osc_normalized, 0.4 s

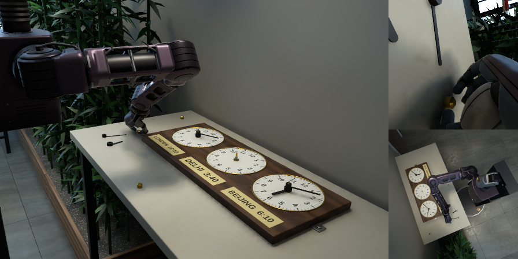R 417 122 3, 45 15 -88, -32 95 0, 13, tips 14 21 90, 14 57 91, 6 36 62, -8 33 56, -18 32 50. Base. Camera -82 -966 474, 52 77 -36, 84 -55 3

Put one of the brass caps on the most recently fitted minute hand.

[0.002, 0.003, -0.008, 0.000, 0.000, 0.000, 0.80, 0.006, 0.032, 0.000, 0.005, -0.029, 0.003, 0.000, 0.000, 0.000, 0.000, 0.000, 0.000, 0.000, 0.000, 0.000, 0.000, 0.000, 0.000]
